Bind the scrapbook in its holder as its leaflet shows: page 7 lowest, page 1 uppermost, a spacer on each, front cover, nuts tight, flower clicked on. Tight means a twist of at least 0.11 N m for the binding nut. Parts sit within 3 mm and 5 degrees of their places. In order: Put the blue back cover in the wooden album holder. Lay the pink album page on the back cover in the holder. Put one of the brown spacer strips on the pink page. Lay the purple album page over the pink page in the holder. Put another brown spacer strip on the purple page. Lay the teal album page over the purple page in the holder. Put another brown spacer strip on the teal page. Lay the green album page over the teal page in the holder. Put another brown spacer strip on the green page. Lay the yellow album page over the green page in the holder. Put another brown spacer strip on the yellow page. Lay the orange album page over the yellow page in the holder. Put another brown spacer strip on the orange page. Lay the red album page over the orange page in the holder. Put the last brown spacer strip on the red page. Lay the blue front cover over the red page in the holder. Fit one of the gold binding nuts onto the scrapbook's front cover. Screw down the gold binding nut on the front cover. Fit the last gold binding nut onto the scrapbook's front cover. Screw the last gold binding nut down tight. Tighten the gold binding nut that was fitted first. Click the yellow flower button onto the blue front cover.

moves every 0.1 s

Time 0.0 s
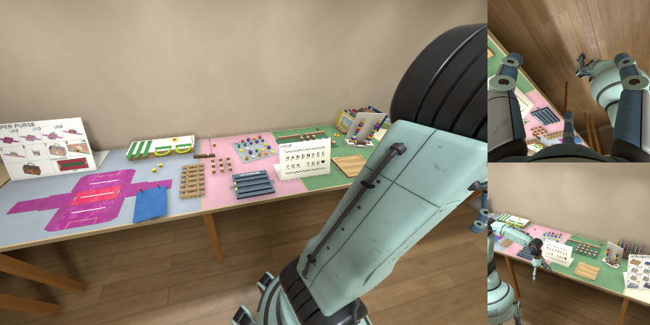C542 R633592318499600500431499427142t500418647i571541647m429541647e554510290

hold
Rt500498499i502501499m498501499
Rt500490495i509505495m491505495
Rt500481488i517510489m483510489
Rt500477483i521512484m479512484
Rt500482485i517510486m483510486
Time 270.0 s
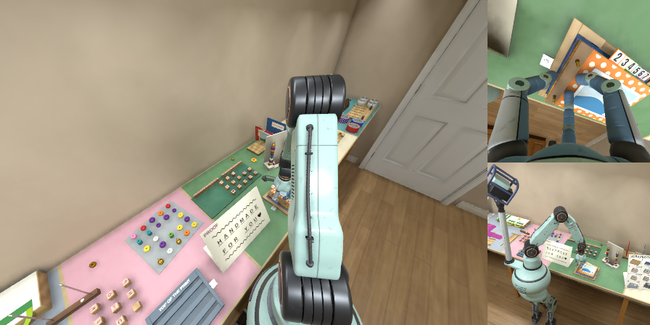C542 R546670377500600499569501573031t500471647i517511646m482511646e535531336

Rt500502499i505502500m495502500
Rm498501500
Rt500502500
hold
R500498500
R500495499
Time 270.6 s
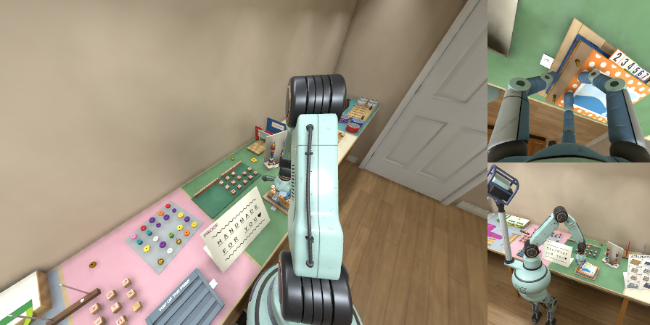C542 R546669376500600499569501573036t500474646i522513646m477513646e535531336

R499487501
R498477506501500500500
R495471515502500501500
R491467527503500502500
R488467536504501503500
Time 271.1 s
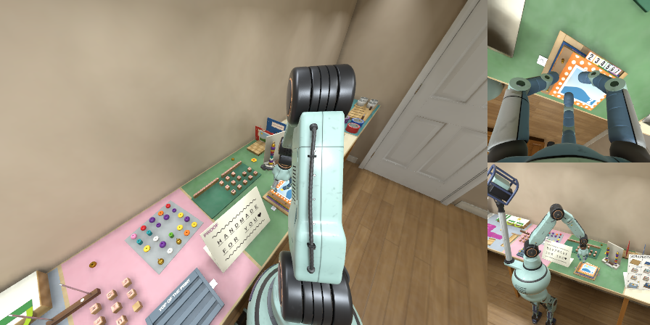C542 R543655385498600502569499573036t500474646i522513646m477513646e533526330

R485467542505501504500
R483468544505500504500
R482467545505500504500
R482467544505500505500
R481468544505500505500
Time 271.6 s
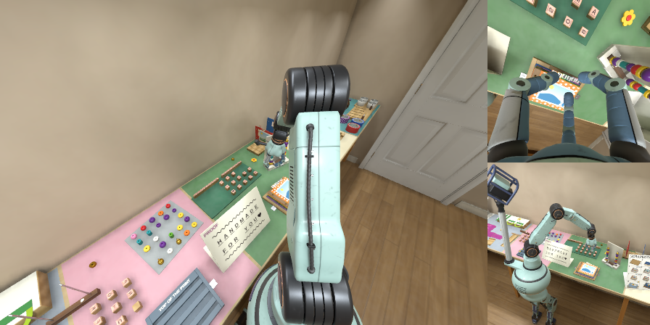C542 R533637409491599511569498572036t500474646i522513646m477513646e531526330

R481470545505500505500
R480470546505500505500
R481472546505500506500
R482474547505500507500
R483476547505499507500
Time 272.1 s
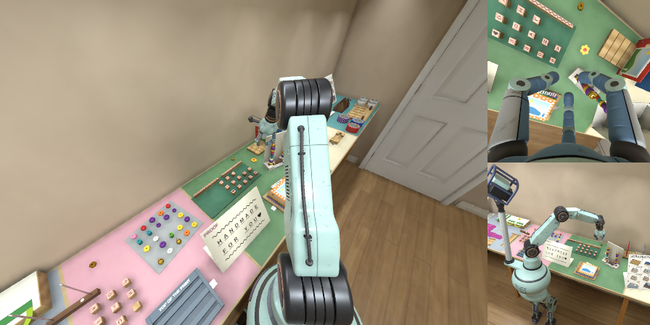C542 R522622435481596519570500572036t500474646i522513646m477513646e530534339

R484478546506498507500
R487482538506498506500
R491487525505499504500
R495492514503500503500
R499497506
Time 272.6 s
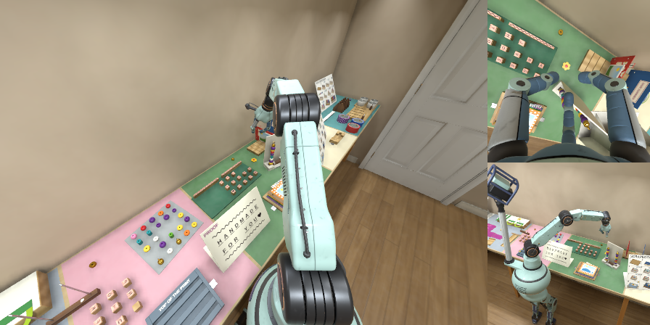C542 R517614450473593525568500573036t500474646i522513646m477513646e531544348

hold
hold
hold
B500499500
B500496500
B500491500
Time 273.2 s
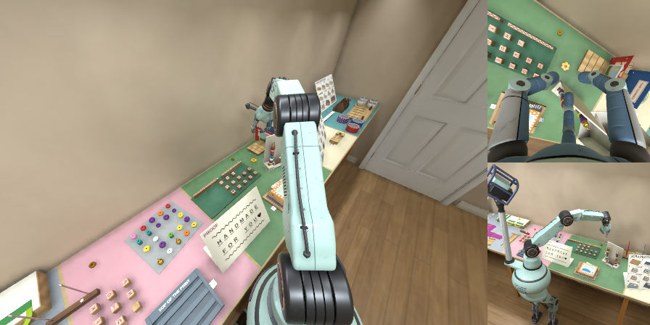C542 R517614450473593525568500573036t500474646i522513646m477513646e531544348

B500485501
B500480501
B501476501
B501472500
B501469501
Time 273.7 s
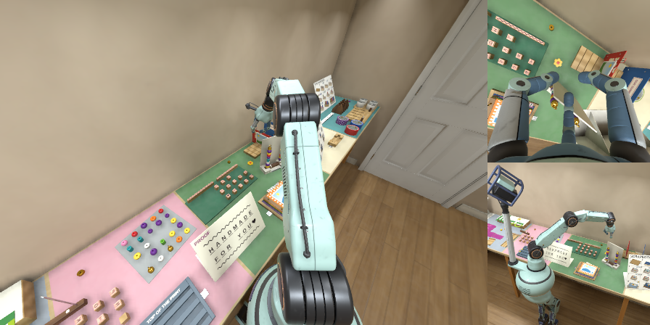C542 R517614450473593525568500573036t500474646i522513646m477513646e531544348

B500467501
B500465501
B501464501
B501463501
B501463501
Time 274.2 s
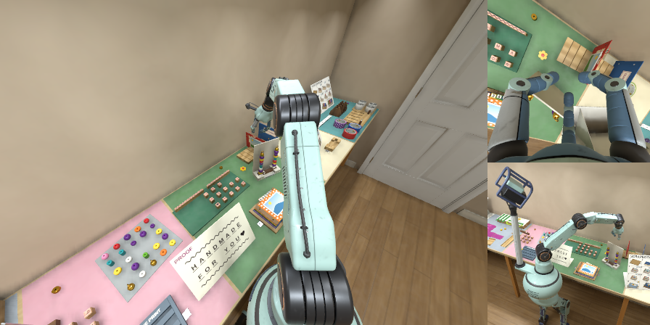C542 R517614450473593525568500573036t500474646i522513646m477513646e531544348

B500464501
B500465501
B501467501
B501471501
B500474501
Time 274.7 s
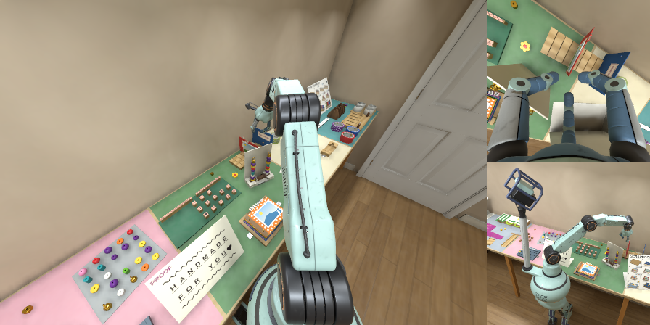C542 R517615450473593525568500573036t500474646i522513646m477513646e531544348

B500478501
B500483500
B500488500
B500492500
hold
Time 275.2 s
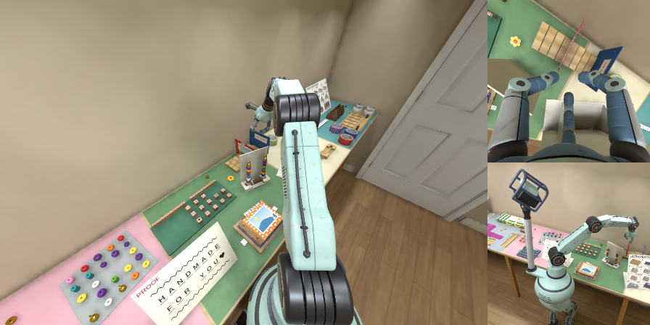C542 R517615450473593525568500573036t500474646i522513646m477513646e531544348

hold
hold
hold
hold
Rt500501500
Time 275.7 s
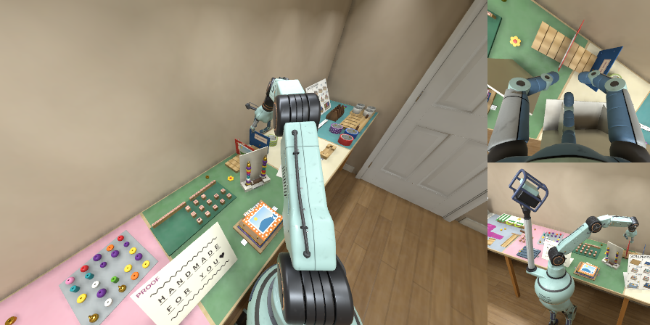C542 R517615450473593525568500573036t500474646i522513646m477513646e531544348

R501504499t500505500i497498500m504498500
R502509497
R505519498501500499500t500505500i497498500m504498500
R507531498t500505500i496498500m504498500
R503543501m504498500
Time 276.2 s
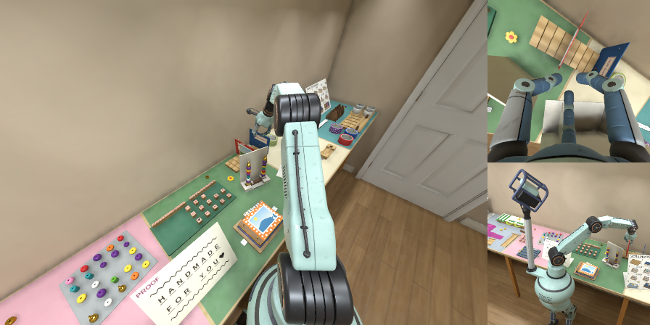C542 R519623449473593526568499573026t500481646i519511646m481511646e532544348

R498549503i496498500m504498500
R495542503499500501500t500502499i498498499m503498499
R496527501t500500501i498499500m501499500
R499513500t500502499i498499499m502498499
R500504500
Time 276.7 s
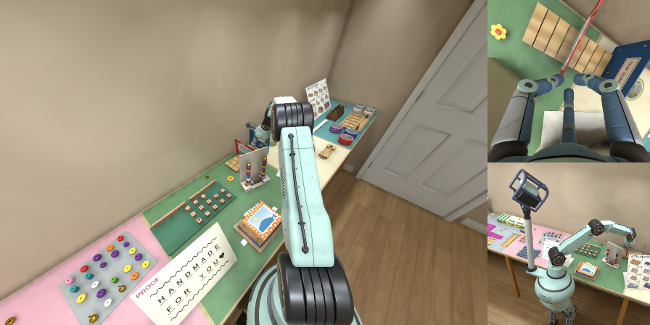C542 R517641450472593525568500573018t500483647i515509646m485509646e531552353

Rt500499500i500500501m500500501
Rt500498501m499501501
R500500500
R498504499501500499500
R495508499503500498500
R492513500504500497500
R490517502503500496500
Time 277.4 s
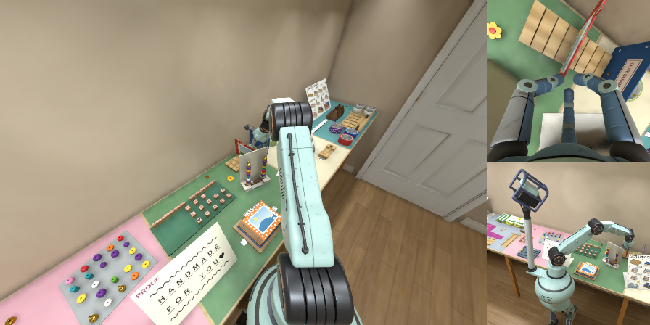C542 R516644450475592528568496573019t500483647i515509647m485509647e529551353

R491519503502500497500
R494518505
R496517505501500500500
R496516505
R497512503
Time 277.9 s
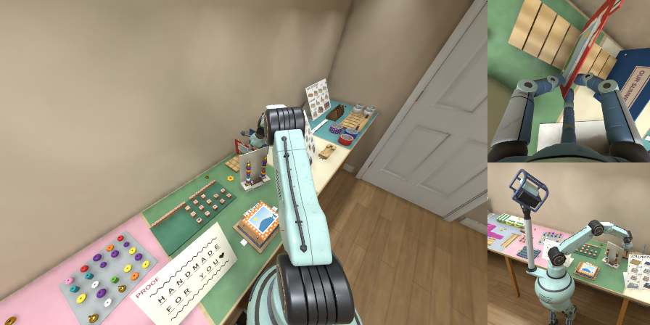C542 R512654452477592530568493573019t500483647i515509647m485509647e527556355

R498507502
hold
R500501500
hold
hold
Rt500505500i495497500m504497500
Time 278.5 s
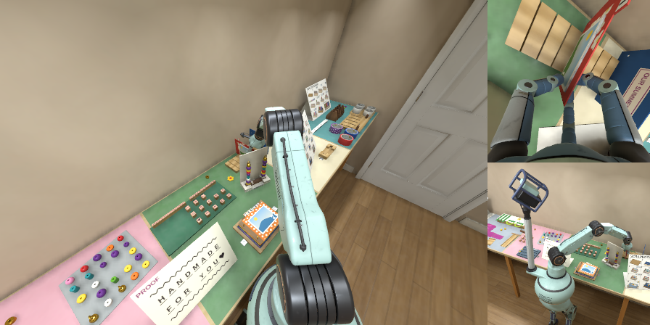C542 R512656453477592531568493573019t500483647i515509647m485509647e527558356

hold
Rt500505500i495497500m505497500
Rt500505500i495497500m505497500
Rt500500499i499499500m505497500
Rt500502499i498498499m502499499
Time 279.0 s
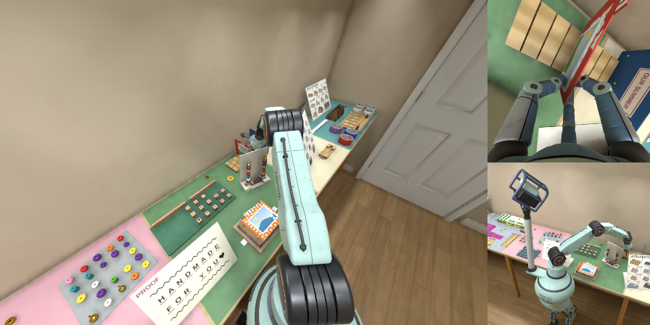C542 R512655453477592531568493573008t500488647i510506648m490506648e527558356

Rt500504498i496497497m503498497
Rm501498498
Ri497497498
Rt500503499i499497499
hold
R500499500
R500495500
R500489500
R500478500
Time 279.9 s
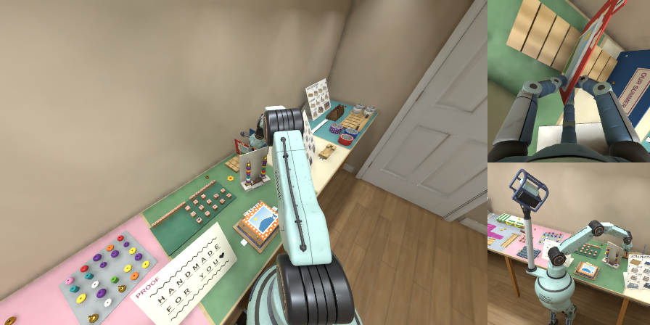C542 R512653453477592531568493573006t500488647i508506647m492506646e527557356

R500466501
R499454502
R497446502
R495441504
R495439505
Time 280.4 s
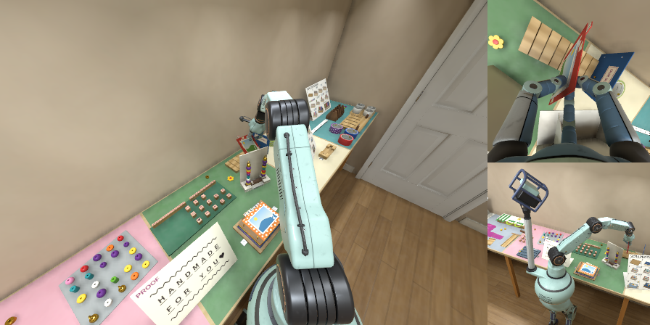C542 R511628454477592531568492573005t500488647i508505646m492506646e527548351

R498443504499499502500
R505448501499499504500
R520457495500495508500
R533468489502489513500
R538479486506483517500
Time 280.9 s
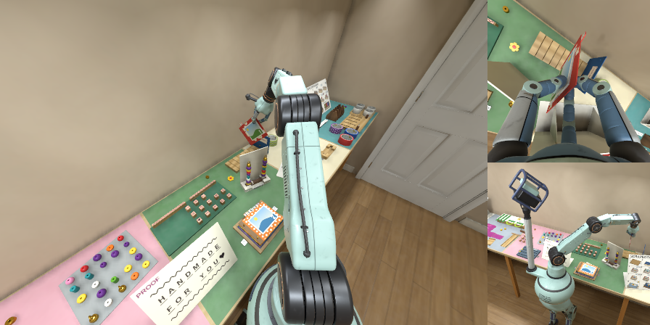C542 R515604453468590529564498577005t500488647i508505646m492505646e534544348

R537484486510480520500
R532487486513483524500
R527489487515488529500
R523491487515493531500
R521493487514498530500
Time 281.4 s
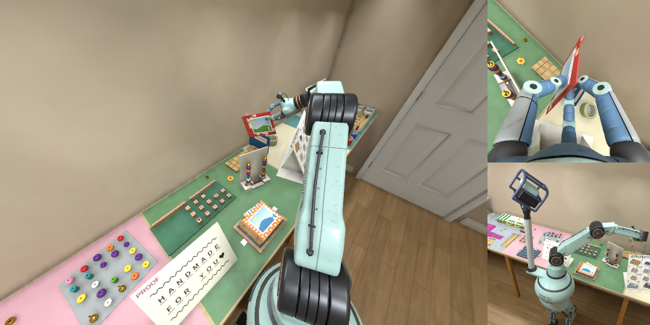C542 R532594445422554532539501592005t500487647i508505646m492505646e552543345

R517496490511501524500
R512499492508501516500
R506501496504500508500
hold
hold
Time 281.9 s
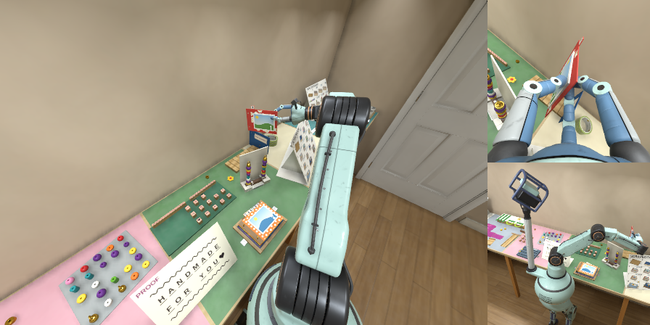C542 R537592442412528539540500592005t500487647i508505646m492505646e558544344

hold
hold
R499498498502500505500
R498495497504499511500
R498493495508499519500
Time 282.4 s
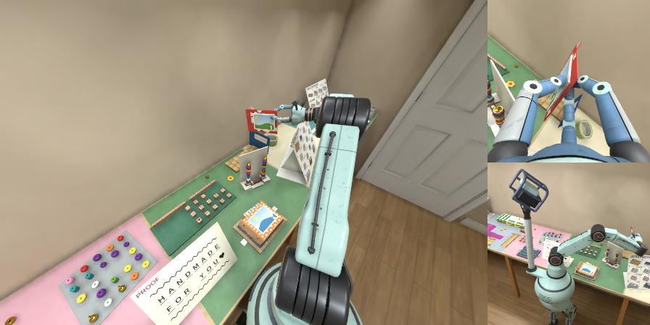C542 R537591441410520539540500592005t500487647i508505646m492505646e558545345

R498491493511499526500
R502490491513499530500
R505490491513500529500
R506492493510500523500
R504494495507500515500
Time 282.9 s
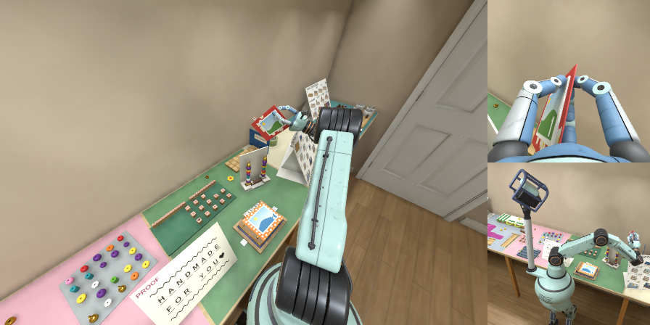C542 R538584437412470537539500592005t500488647i508505646m492505646e561554350

R502497497504500508500
hold
hold
R500500500500500501500
hold
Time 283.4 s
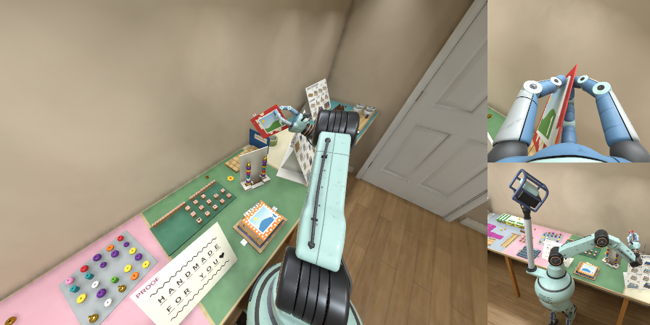C542 R539583437415462536539500592005t500488647i508505646m492505646e561556351

hold
Rt500506497i499497499m501497499
R500499499t500511495i493493496m506493496
R500493495498499500500t500516491i487489490m513489491
R499486489495497501500t500517490i485488489m515488489
R499481477489494501500t500517490m514488490
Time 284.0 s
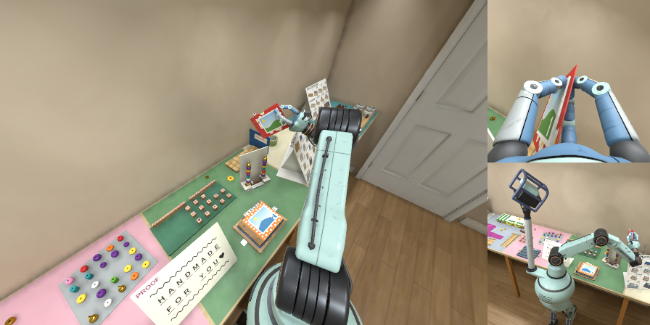C542 R538580434415463536538504593002t500489646i506504645m494505645e560552349

R499481466483492501500t500516491m513488490
R499492458478491501500
R500508454475491501500
R500525455474491500500
R500535457474491500500i487488490m512488491
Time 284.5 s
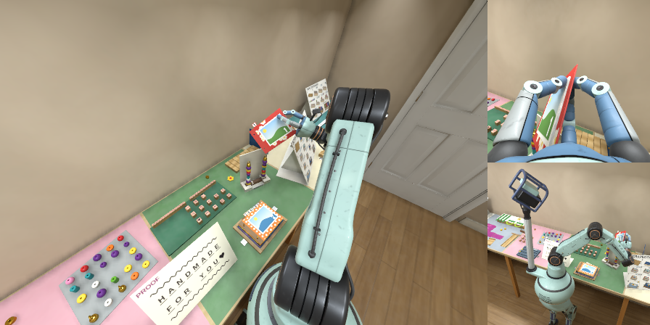C542 R538581412410475536524542588001t500489646i506504645m494504645e560537337

R499542460475492500500
R499545462477493500500
R498548463478494500500
R496549465479495500500i488487490m511487490
R494550467479495500500
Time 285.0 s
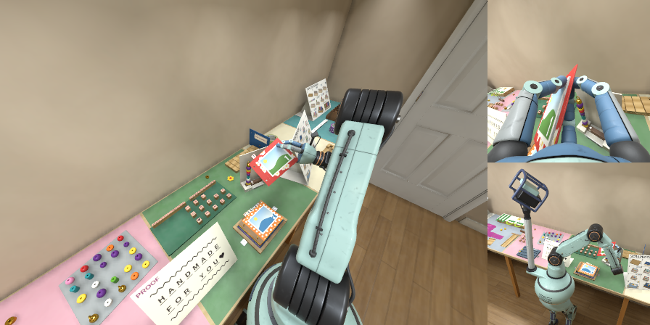C542 R537605392407489534515575565001t500489646i506504645m494504645e565538336

R493550468480495499500
R491550469481496498500
R490550470482497498500t500517490m510487491
R489549472483497498500
R489549474484497497500
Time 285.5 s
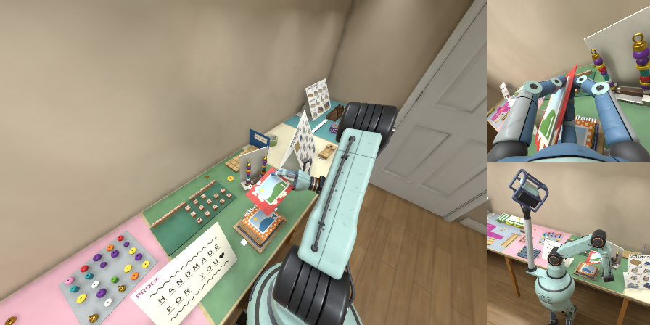C542 R532631375405501530513592537001t500489647i506504645m494504645e572548341

R491547479488498497500
R494540485492498497500i489488491m509487492
R496530492495499498500
R498519497
R500509499
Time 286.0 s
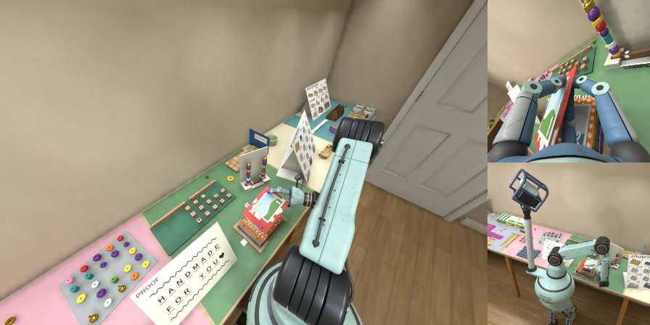C542 R529650368404508527515596524001t500489647i506504645m494504645e576560346

hold
R500500500
hold
hold
R499500499499500499500t500518489i490488492m508486492
R497501498
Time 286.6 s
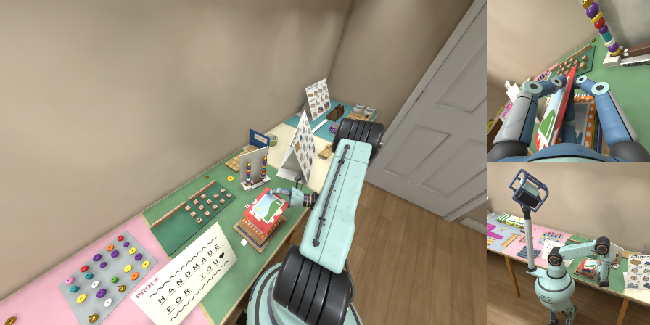C542 R529651368404509527516596524001t500489646i506504645m494504645e576560346

R495503496499500499500
R494505494498500499500
R493505493497499499500
R493505493497499499500
R493505493497500499500
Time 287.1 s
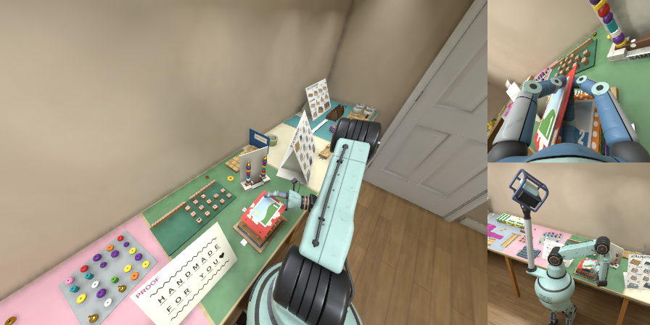C542 R526654365404512526517596520001t500488646i506504645m494504645e575560347

R493505494498500499500
R495504495499500499500
R497502497499500499500t500519489i491488492m507486492
R498501498
hold
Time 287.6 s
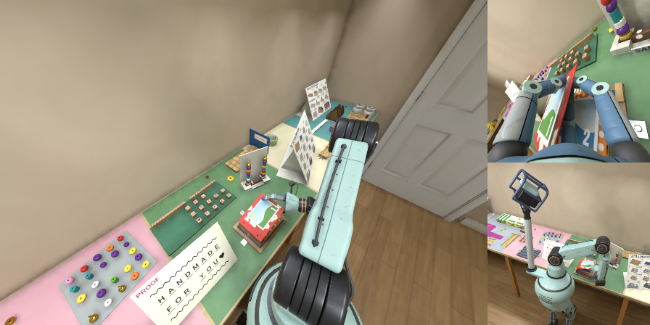C542 R523655363404514526519597518001t500489646i506504645m494504645e574561348

R500500500
hold
hold
R500502500
R501504500i492487493m507487493
R501505501
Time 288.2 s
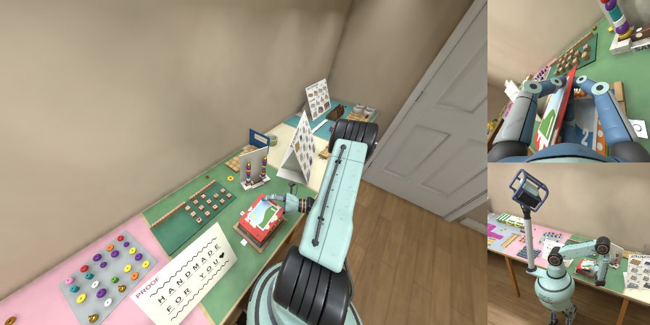C542 R523657363404514526519597518002t500488646i506503646m494504645e574561348

R501506501
R500506500
R500506500
R500506500
R500505500
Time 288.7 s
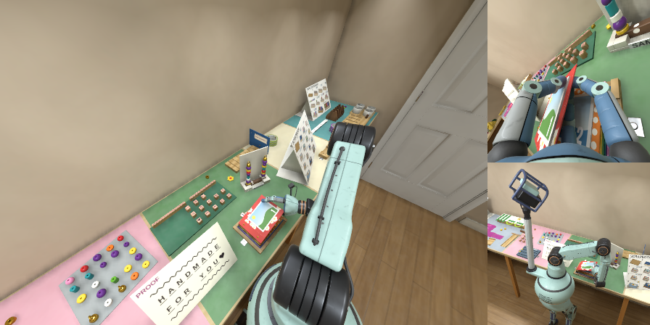C542 R524660363404514526519597518002t500488646i506503646m494504645e575565349

R500503500
hold
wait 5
Ri491489493m507489494
R501500500499498497500t500509495i496494497m503494497
R502500501498497494500t500499500i501500500m499500500
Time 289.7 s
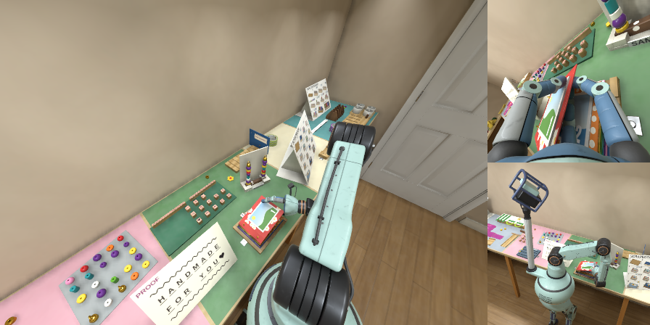C542 R524660363404517524521596517003t500488647i506504646m493504646e575564349

R503500501498495491500t500498500i502501500m498501500
R503501502497493488500t500496500i504502500m497502500
R504501502496487484500t500491499i512506500m490505500
R505501501496482482500t500490499i512506500m488506500
R507503501496476480500t500496500i508505501m492504501
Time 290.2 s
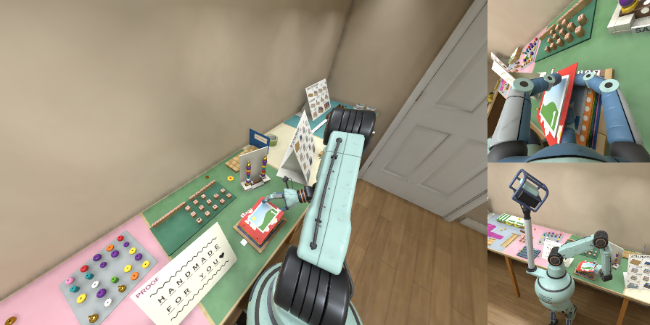C542 R526662363408539505539590518022t500478646i516509646m485509646e567553346

R508504502495471479500i503502501
R508505502496470479500
R507506501497471481500
R506506499498473486500
R505507499499477491500
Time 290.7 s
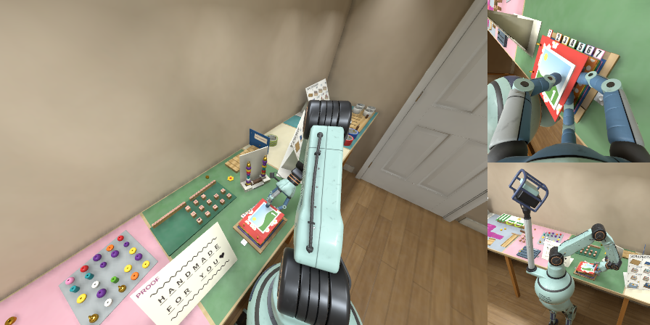C542 R531666361439567457552574541027t500478647i519511647m481511647e552548349

R505507500500482494500
R505505501500486495500
R505501504500492497500
R506498506500497499500
R506494505
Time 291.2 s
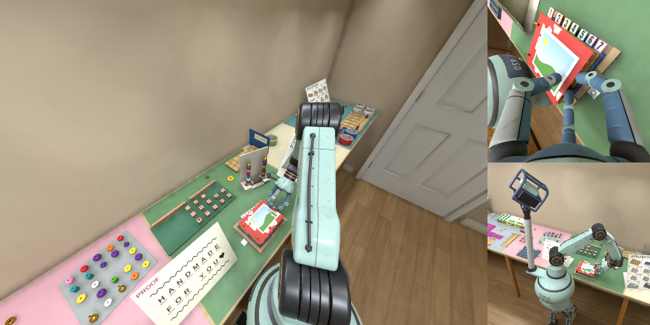C542 R535667363451570448549571550028t500478647i519511647m481511647e548550351

R504490502
R501486501
R500485501
R500485501
R501485501
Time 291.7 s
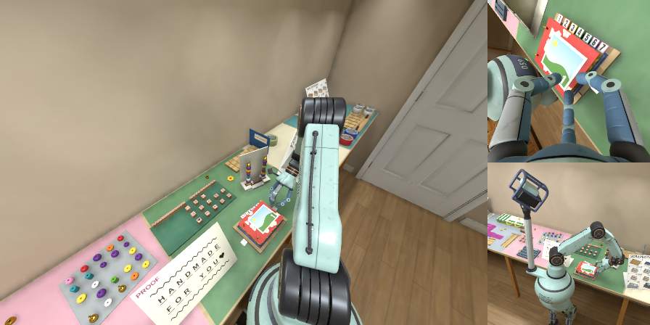C542 R535660363451570448549571550028t500478647i519511647m481511647e547546348

R501488501
R500492500
R500496500
hold
R500500500
hold
R499499500t500499500i501500500m499500500
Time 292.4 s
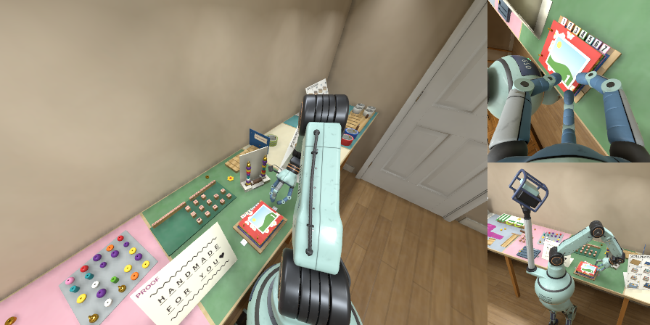C542 R535656364451570448549572550028t500478647i519511647m481511647e547544347

R492494500500498499500
R483487501501496498500
R469477500501493497500
R457470498502490497500
R447470495502487496500
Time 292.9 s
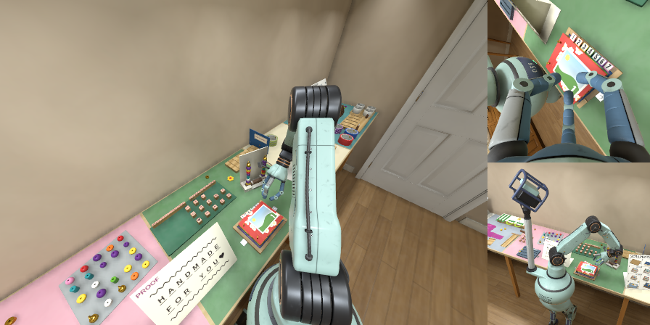C542 R523647363460573445546568556029t500478647i520511647m480511647e536537342

R443474492502486496500
R441480489502485496500
R440485486502484496500
R439490483503483496500
R437494481504482496500
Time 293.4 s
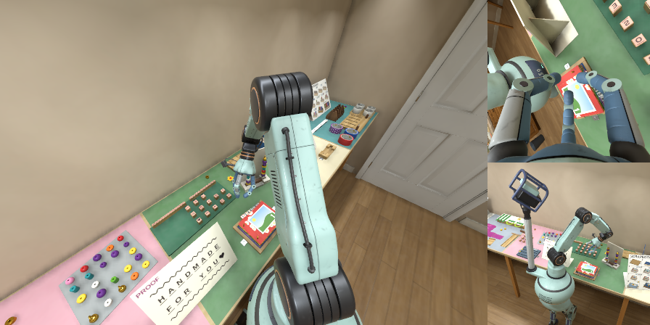C542 R492638356484578440533562572029t500478647i520511647m480511647e515530331

R439498479504482497500
R440501476504483497500
R441504474505483498500
R442506473506484499500
R444508471506484499500
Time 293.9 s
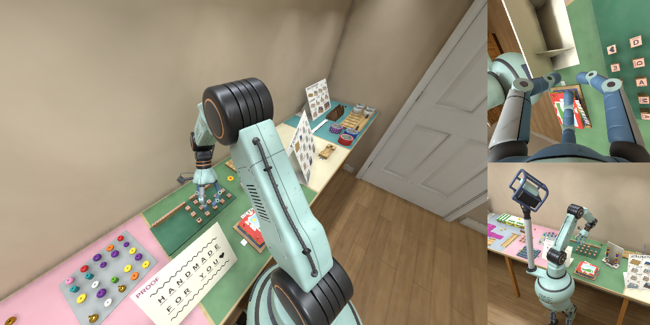C542 R464638345507583445513554583029t500478647i520511647m480511647e495531323

R445509468506484500500
R446510466506484501500
R449510465506485501500
R450512462507486502500
R451512460507486503500
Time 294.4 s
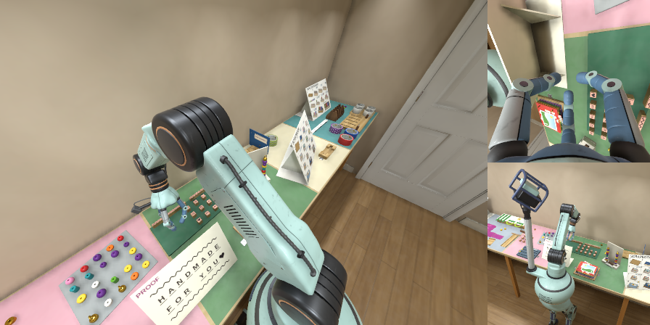C542 R433644325523590462484542589029t500478647i520511647m480511647e477536311

R453512459506486504500
R454512458506487504500
R456512456506488505500
R458512454506488505500
R459512452506488506500
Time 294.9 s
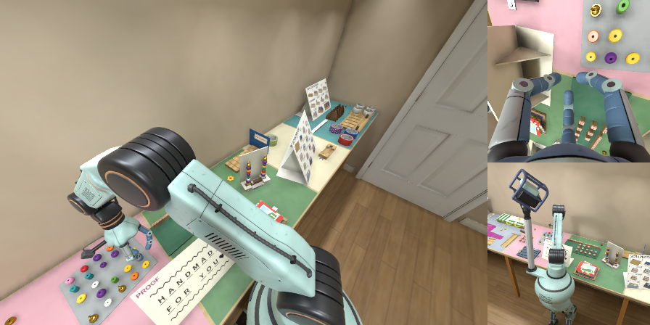C542 R408651302524595479460530586029t500477647i520511647m480511647e463543297

R460512452506488507500
R461510451505488508500
R462509449505489508500
R465509449505490509500
R467509449504490509500
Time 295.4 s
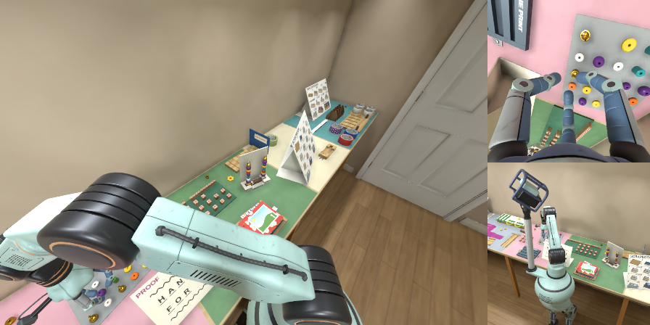C542 R387657276514599493439514578029t500477647i520511647m480511647e454551280

R468507450504490509500
R470506453503491509500
R478504464502493508500
R486502476501496506500
R493500489
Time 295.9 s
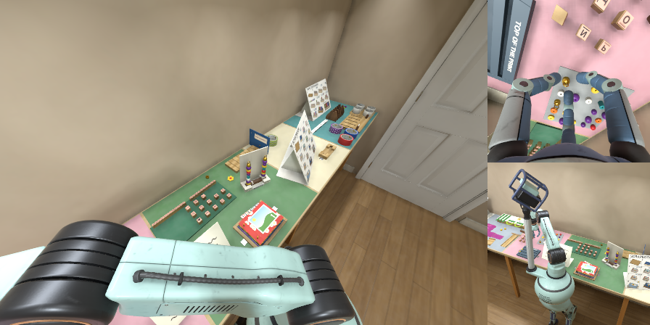C542 R374660254501600500427501568029t500477647i520511647m480511647e450558267

R498500497500499501500
hold
hold
B500501500
B500504500
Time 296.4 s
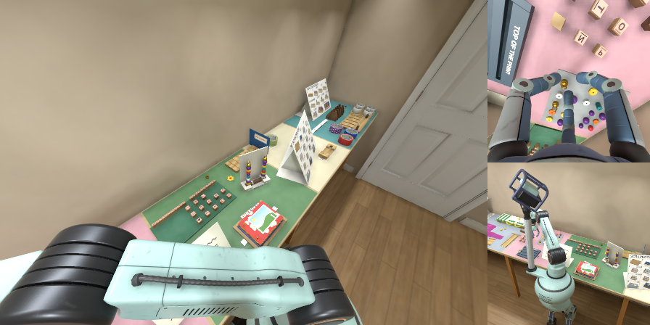C542 R373660253500600500426500568029t500477647i520511647m480511647e450558266

B500508500
B500513500
B500517500
B500520500
B499524500
